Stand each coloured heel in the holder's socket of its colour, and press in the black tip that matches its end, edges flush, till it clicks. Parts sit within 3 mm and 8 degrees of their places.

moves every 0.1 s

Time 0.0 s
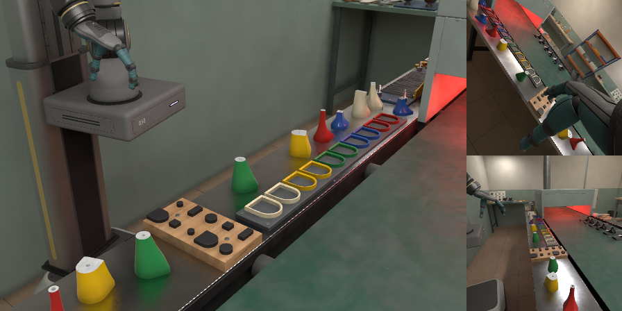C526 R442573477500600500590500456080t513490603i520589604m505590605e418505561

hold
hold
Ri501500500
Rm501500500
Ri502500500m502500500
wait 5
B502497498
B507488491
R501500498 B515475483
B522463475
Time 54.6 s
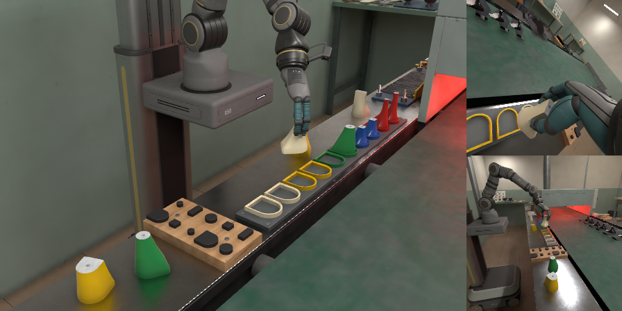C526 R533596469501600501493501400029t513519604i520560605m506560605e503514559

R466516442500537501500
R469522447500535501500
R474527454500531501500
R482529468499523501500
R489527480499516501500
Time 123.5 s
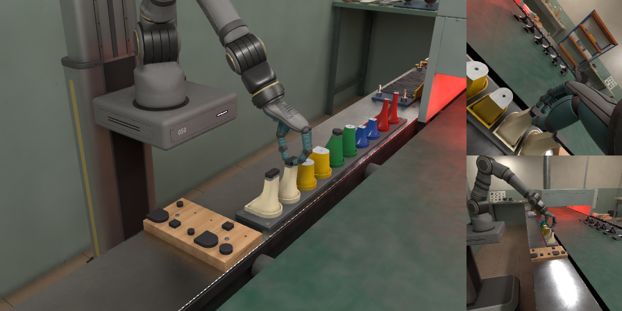C526 R530605457500600498579499439016t512523604i521553606m505552605e467513521

R483476496501494500500i499504500m500505501
R466480493501487500500
R450487489501482500500m500502500
R443493489501479500500
R441497488501478500500
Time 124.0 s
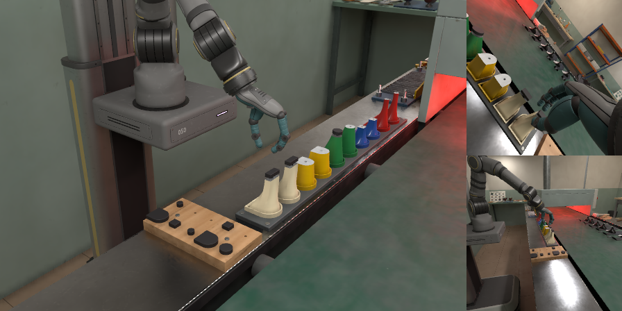C526 R515598454500600499589500455021t513522604i520556606m505556605e456511522

R440500488501478500500
R440504488500478500500
R440508488500478500500
R443517488501479501500
R448527489501480501500
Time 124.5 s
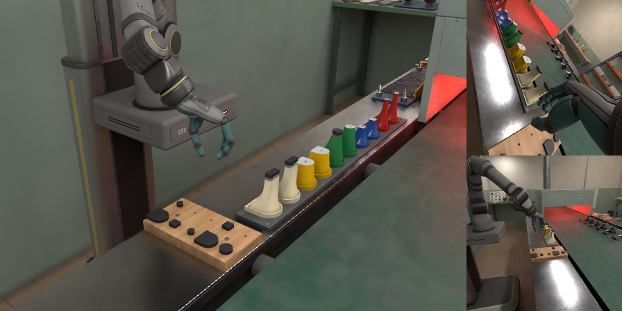C526 R488600448500600499599499488022t513522604i520556606m505557605e445516515

R459537491501482501500
R471541494500485500500
R484537497500490500500
R493529499500493500500
R498517499
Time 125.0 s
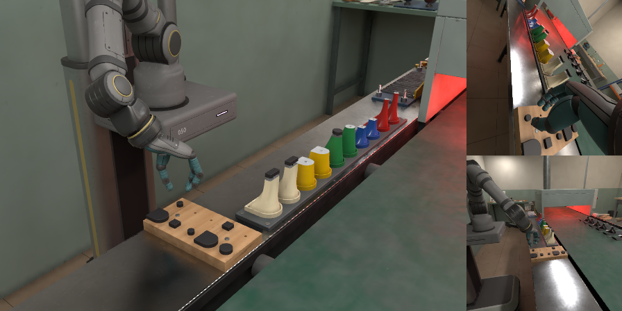C526 R475616446501600500600499509022t513522604i520556606m505557605e438526504

hold
R501502500
hold
hold
hold
hold
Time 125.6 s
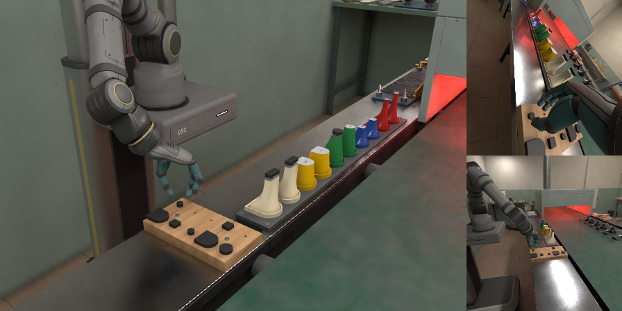C526 R475618446500600500599500511022t513522604i520556606m505557605e438527503

hold
R501499500
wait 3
R500505500500500501500
R500510500
R501514500
R501513500t500503500i500496500m500498500
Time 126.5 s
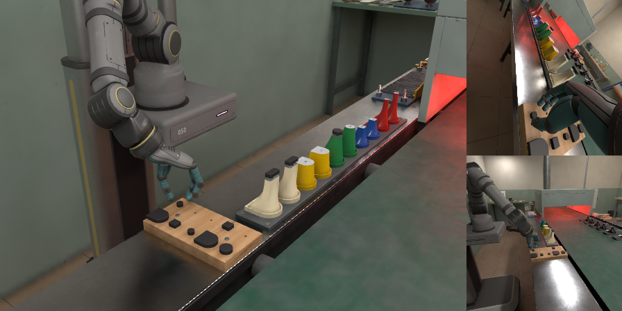C526 R475620446500600500599500511022t513522604i520556606m505557605e438528502

R500509500t500505500i500494500m500496500
R500505500i500494500m500496500
R500503500t500504500i500494499m500496500
Rt500504500i500494499m500495500
R501501500t500504500i500495500
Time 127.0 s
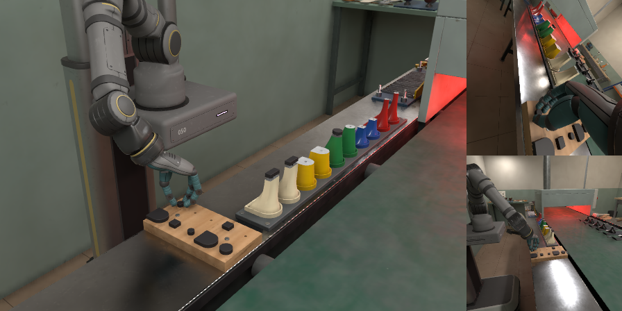C526 R475624446500600500599500511009t513527604i520548605m505551605e438530501

Rt500499500i500501500m500495500
Rm500495500
Rt500502500i500498500m500500499
Rt501509498i499494499m500499499
R500499500t501516496i498492498m499496498
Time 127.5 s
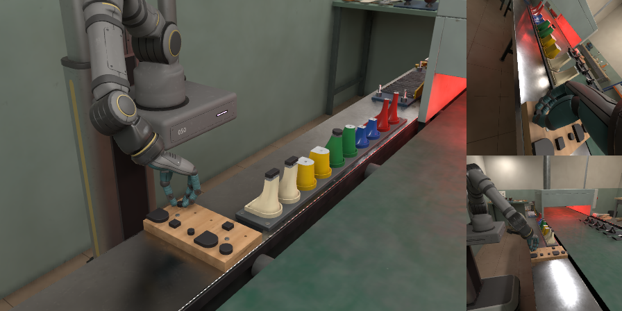C526 R475624446500600500599501511008t513527605i520548606m506548605e438530501

R500488500t502518494i498491497m499493497
R503473502
R512458509t502516494i498490496m500492496
R524452518
R538456529
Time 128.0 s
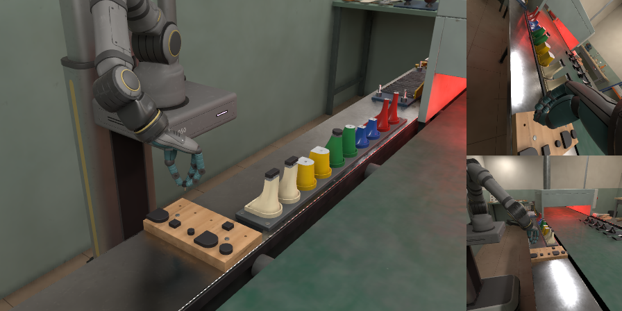C526 R479611449499600500599501511004t512530604i520546606m505548605e441522508

R549464538
R556474543
R559481545
R560486546
R561490547
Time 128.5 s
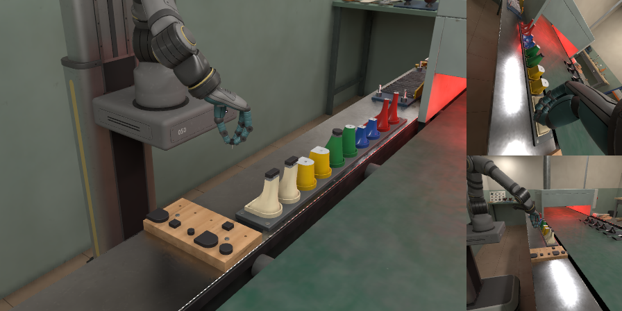C526 R500600466499600500599501510004t512530604i520546606m505548605e450511523

R561492547
R561494547
R560496547
R561498547
R561499547
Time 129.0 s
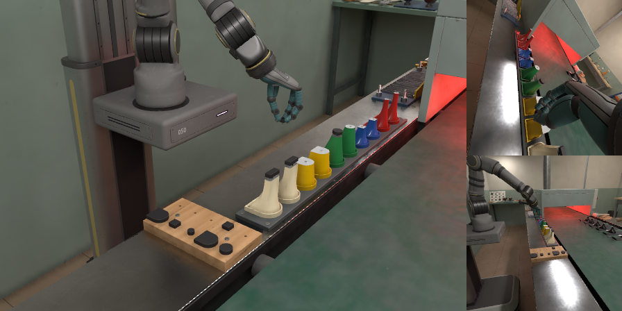C526 R530597490499600500599501510004t512530604i520546606m505548605e458508531

R561499546
R561499546
R561499547500500499500
R561500547
R561500547
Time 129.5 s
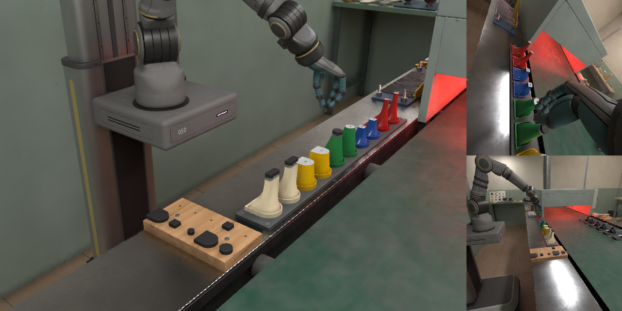C526 R558596511499600500599501511004t512530604i520546606m505548605e469510529

R561501547
R561501547500500499500
R561502547
R560502546
R556503543
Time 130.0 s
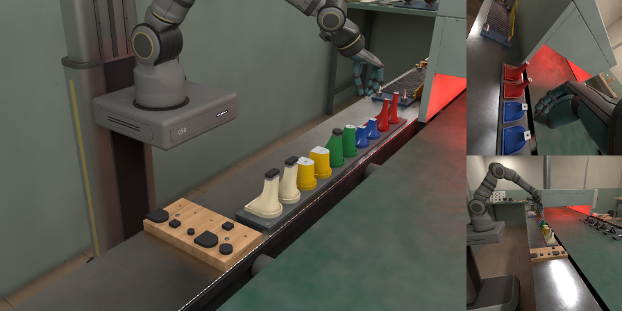C526 R585597533499600500599501511004t512530604i520546606m505548605e489518534

R550504538
R540506530
R529507521
R516505511
hold
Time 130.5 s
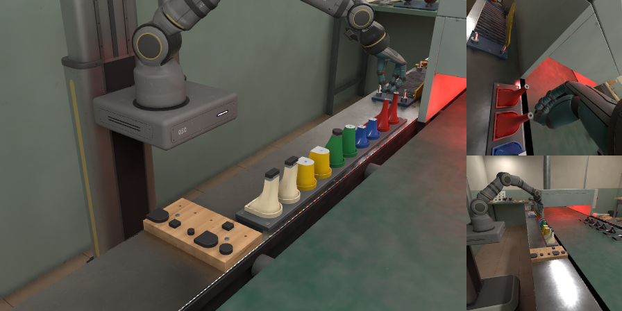C526 R602600547499600500599501511004t512530604i520546606m505548605e502528541

hold
hold
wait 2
R499499498
hold
R499499498i497490496
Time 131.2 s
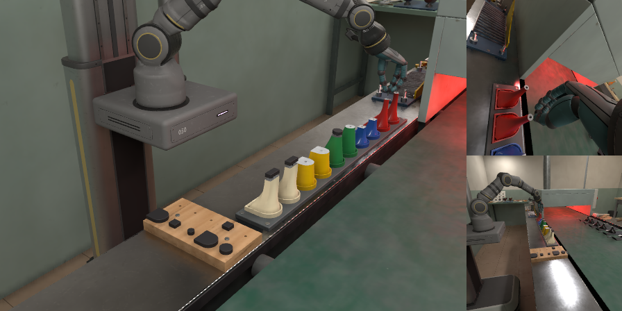C526 R603600547500600500599500511004t512530604i520546606m505548605e502528541

hold
hold
R499503499
R498506499
R498508499
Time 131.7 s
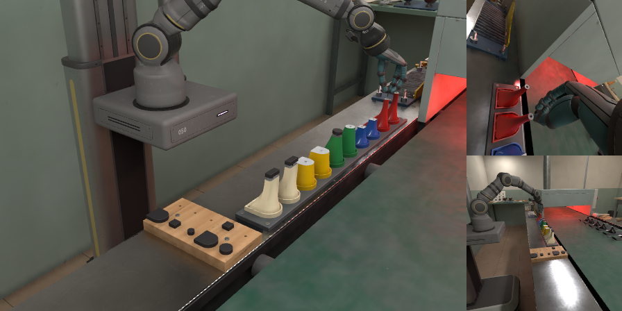C526 R602601547500600500599500511005t512530604i519547606m505548605e503528540

R499508500
R500508500
R500508500
R499508499
R499509499
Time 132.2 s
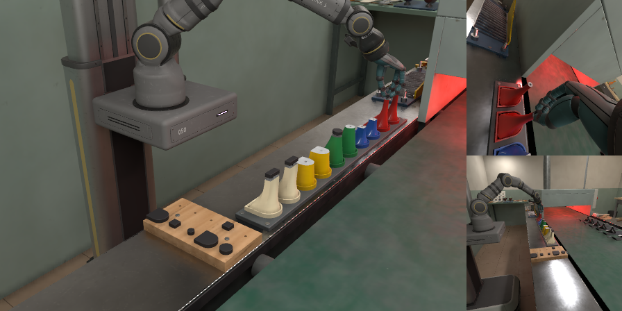C526 R602604547500600500599500511005t512530605i519547606m505547605e503529540

hold
hold
hold
R500503499t501508498i499495498m500496499
R499500499t500501500i500500501m500499500
Rt500499500i500501500m500501500
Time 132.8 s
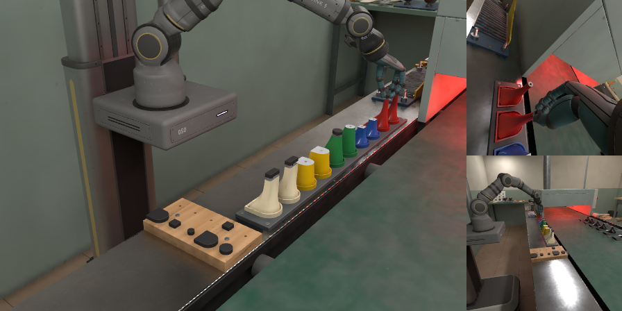C526 R602604547500600500599500511007t512528605i520548607m505548605e503529540

Rt500499500i500501500m500502500
R500500499t500498500i500502499m500502500
R500497499t500498500i499503500m500503500
R500486499t501494499i500509499m500507500
R496474496500501500500t501499500i500503500m500502500
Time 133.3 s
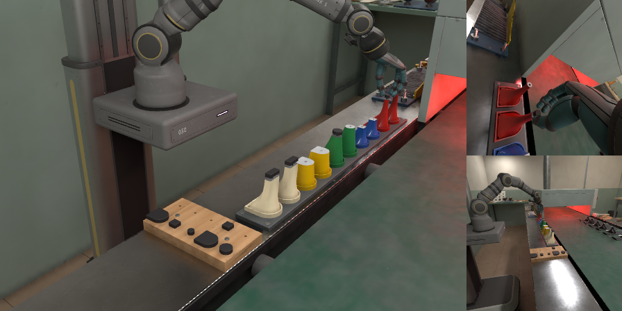C526 R602602547500600500599500511017t512524605i519553605m505554605e503529540

R483471481500504500500t500495500i501506500m500506500
R468476464500507500500t500497500
R456484450500509500500
R451490444500510500500
R449494442500510500500
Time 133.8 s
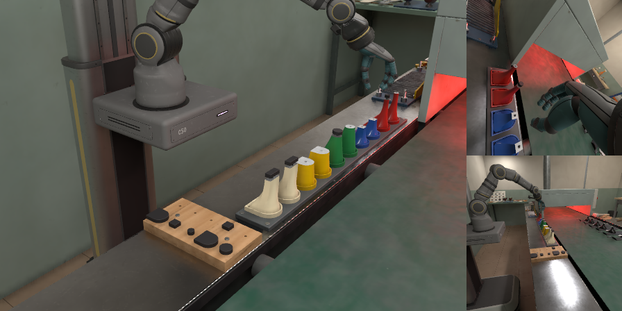C526 R587593528501600500600499499024t512521605i520558606m505558605e490518537

R449496442500510500500
R449497442500511501500
R448498442500511501500
R448498441500511501500
R448499441500510501500
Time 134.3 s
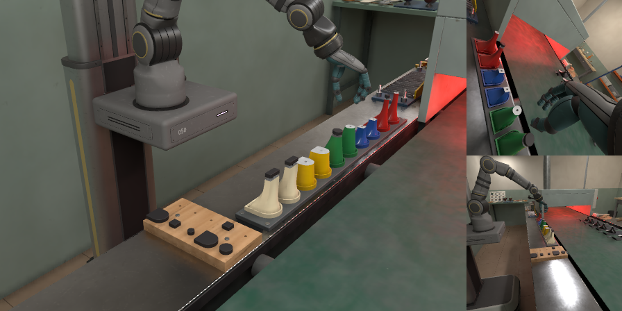C526 R564592502500600500598500482024t512521605i520558606m505558605e474511533

R449499441500510501500
R449500442500510500500
R449501442500511500500
R448502442500511500500
R449502442500511501500
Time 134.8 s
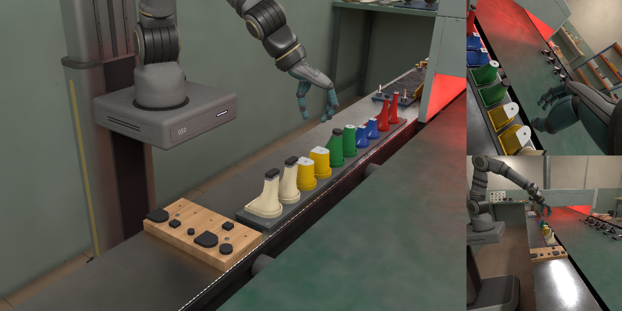C526 R543592478500600500595500468024t512521605i520558606m505558605e465509530

R449504442500511501500
R449506442500511501500
R449509442500511500500
R450512442500510500500
R450516443500510500500
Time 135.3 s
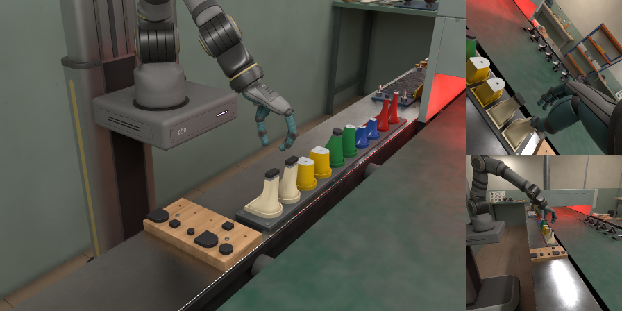C526 R518596449500600500587500451024t512521605i520558606m505558605e461512521

R451522445500510500500
R454528448500510500500
R461536456500509500500
R470541465499508501500
R481540478499506501500
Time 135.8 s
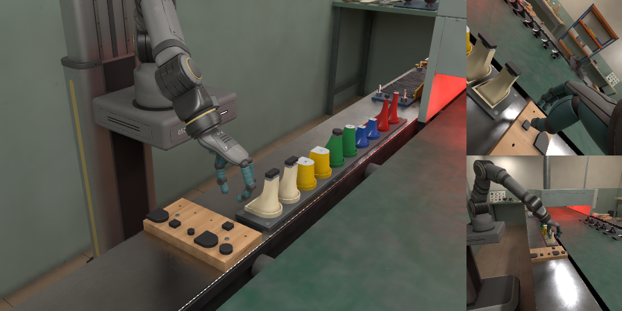C526 R500611428500600501580501439024t512521605i520558606m505558605e457522506

R490533488499504500500
R496521496
R499509499500501500500
hold
hold
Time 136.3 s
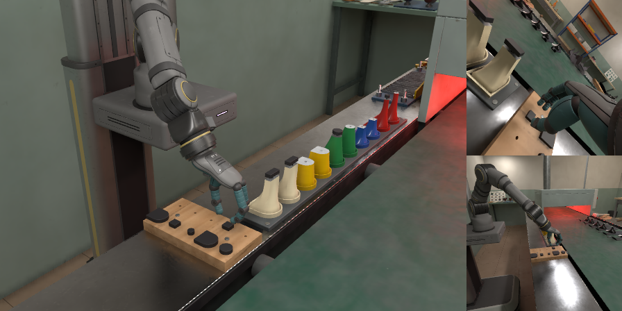C526 R498618427500600501578501437024t512521605i520558606m505558605e455527501

hold
hold
hold
R501500501
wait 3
R500505500
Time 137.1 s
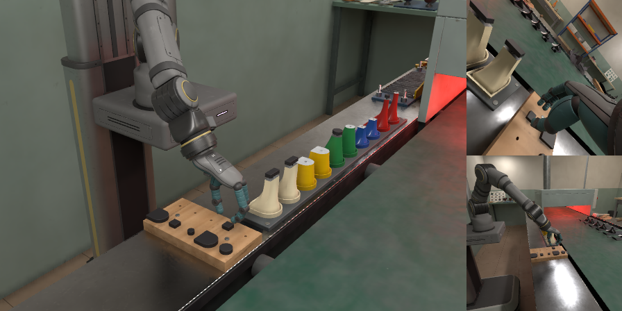C526 R499618427500600501578501437024t512521605i520558606m505558605e455527502

R500510500
R500514500
R500513500t500504500i500496499m500498500
R501510501t500506500i500493500m500495500
R501506500t500506500i500494500
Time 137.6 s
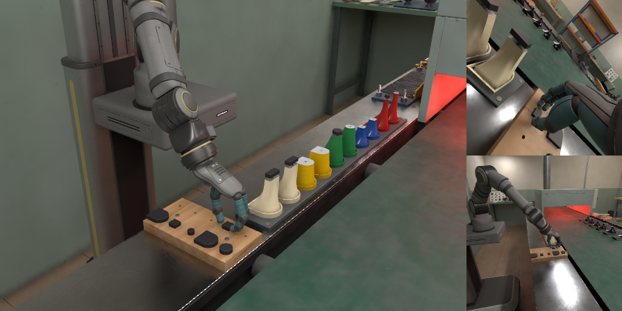C526 R499623427500600501578501437019t512524605i520554605m505556605e455529499

Rt500505500i500495500m500495500
R500502500t500501500i500495500m500495500
Rt500499500i500499500m500495500
Rt501505499i499497499m500499500
Rt501513496i499495498m500498498
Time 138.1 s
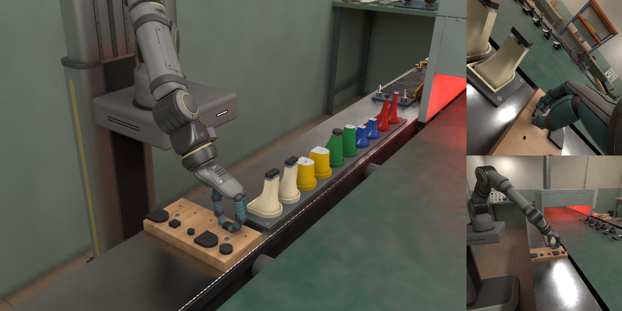C526 R499624427500600500578500437014t512525605i520551606m505551606e454529499

Rt502519494i498492497m499496497
Rt502518494i498492497m499494497
R500499500i498491497m499493497
R500488500i499491497m500493497
R501473502
